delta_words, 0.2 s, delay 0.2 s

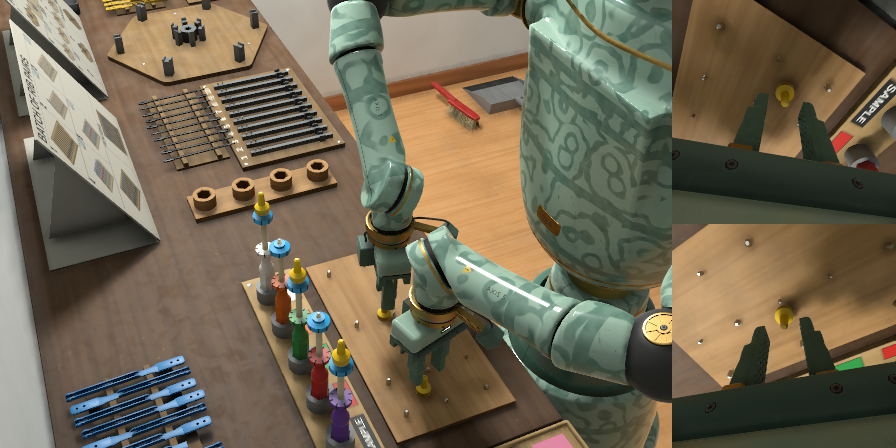R 78 883 838, 0 100 0, 13 0 -99, 32. L 130 884 692, 0 100 0, -79 0 -62, 32. Base. Camera 1706, 0 66 75, 100 0 0

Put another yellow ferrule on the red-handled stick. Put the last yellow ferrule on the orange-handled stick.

R down 30 tipaway 0 L left 1 down 30 away 1 B500500500
